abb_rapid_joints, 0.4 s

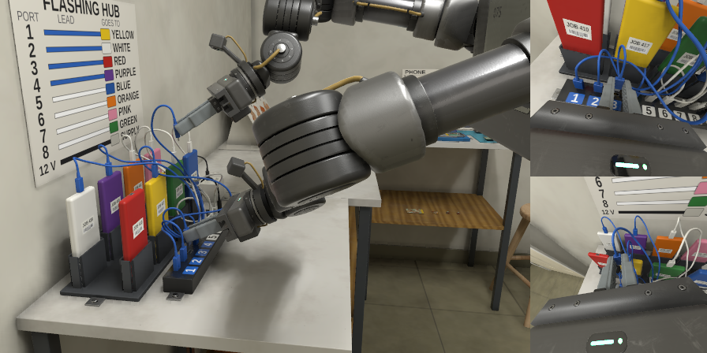R joints 102 14 -105 105 -52 -45 -28, 649 -7 253, 79 29 -54, 34 -94 0, 11. L joints 71 11 -111 95 -6 -79 -64, 633 18 66, 90 -4 -42, -5 -100 0, 15. Torso joints 693. Base. Camera 416 777 394, 11 -95 -28, -99 -11 0
T_ROB_R: MoveAbsJ [102.2,14.0,-105.1,105.1,-51.9,-45.1,-27.8], vmax, fine, tool0;
T_ROB_R: g_MoveTo 11.3;
T_ROB_L: MoveAbsJ [71.4,11.5,-110.8,94.7,-6.4,-79.3,-64.3], vmax, fine, tool0;
T_ROB_L: g_MoveTo 14.8;
Set_torso [693.1];
Set_base [0.0,0.0,0.0];

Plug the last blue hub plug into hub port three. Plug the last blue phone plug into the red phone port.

T_ROB_R: MoveAbsJ [102.2,14.0,-105.1,105.1,-51.9,-45.1,-27.9], vmax, fine, tool0;
T_ROB_R: g_MoveTo 0.3;
T_ROB_L: MoveAbsJ [71.4,10.4,-113.2,93.0,-5.1,-78.5,-63.2], vmax, fine, tool0;
T_ROB_L: g_MoveTo 0.0;
